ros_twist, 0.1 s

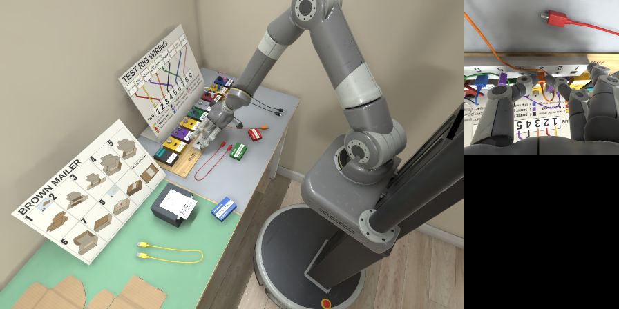R 661 56 856, 47 24 -85, -28 95 12, 10, tips 0 -18 176, 30 94 177, 0 15 178, -30 94 176. Base. Camera 64 595 1777, 37 -44 -82, -76 -65 0

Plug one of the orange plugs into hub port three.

twist: {linear: {x: 0.000, y: 0.000, z: 0.000}, angular: {x: 0.00, y: 0.00, z: 0.00}}
gripper: {position: 0.013}
thumb: {thumb_x: 0.000, thumb_y: -0.015, thumb_z: -0.003}
index: {index_x: 0.000, index_y: 0.000, index_z: 0.000}
middle: {middle_x: 0.000, middle_y: 0.012, middle_z: -0.001}
ring: {ring_x: 0.000, ring_y: 0.000, ring_z: 0.000}
cmd_vel: {linear: {x: 0.000, y: 0.000}, angular: {z: 0.00}}
